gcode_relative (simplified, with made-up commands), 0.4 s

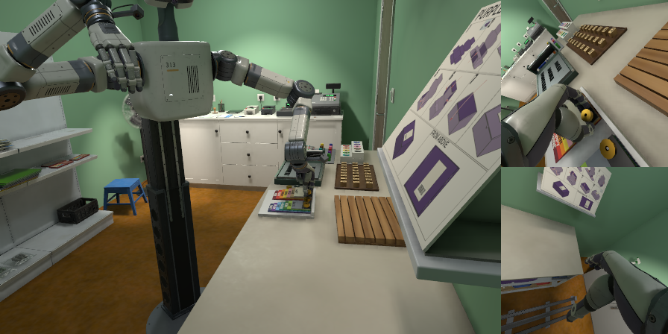R 457 -326 524, 0 0 -100, 100 0 0, 96, tips 15 -12 123, 21 106 124, 4 106 125, -13 107 122, -28 104 102. L 391 370 54, 0 1 -100, 42 -91 -1, 31, tips 15 -24 124, 24 -70 126, 7 -70 125, -10 -40 66, -21 -39 60. Base. Camera 1233 -605 559, -74 60 -29, 64 77 -5

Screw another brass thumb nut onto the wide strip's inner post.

T2 G91 G1 X-0.1 Y1.2 Z0.1 A0.0 B0.0 C0.0 S30.7
